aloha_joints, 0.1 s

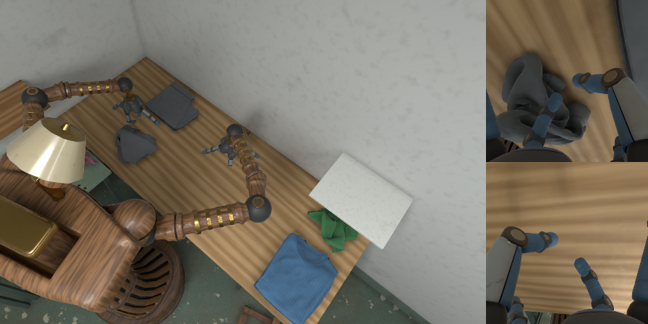R joints 60 93 -98 103 -89 72 21, 702 -333 965, 11 10 -99, -92 -37 -14, 44, tips 0 -32 179, 146 0 157, -1 32 179, -143 0 160. L joints 48 89 -103 91 -92 77 46, 736 299 890, 0 0 -100, 100 5 0, 30, tips 0 25 179, 146 0 157, 0 -24 179, -145 0 158. Torso joints 313. Base. Camera -144 -686 2520, 47 15 -87, 40 -91 6
[0.832, 1.547, -1.799, 1.582, -1.599, 1.343, 0.805, 0.15, 0.000, 0.025, 0.179, 0.146, 0.000, 0.157, 0.000, -0.024, 0.179, -0.145, 0.000, 0.158, 1.049, 1.629, -1.715, 1.800, -1.545, 1.265, 0.358, 0.23, 0.000, -0.032, 0.179, 0.146, 0.000, 0.157, -0.001, 0.032, 0.179, -0.143, 0.000, 0.160, 0.313, 0.000, 0.000, 0.000]

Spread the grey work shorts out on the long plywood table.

[0.832, 1.521, -1.821, 1.576, -1.625, 1.317, 0.845, 0.15, 0.000, 0.025, 0.179, 0.145, 0.000, 0.158, 0.000, -0.025, 0.179, -0.146, 0.000, 0.157, 1.049, 1.629, -1.715, 1.800, -1.545, 1.265, 0.358, 0.23, 0.000, -0.032, 0.179, 0.146, 0.000, 0.157, 0.000, 0.032, 0.179, -0.147, 0.000, 0.156, 0.313, 0.000, 0.000, 0.000]
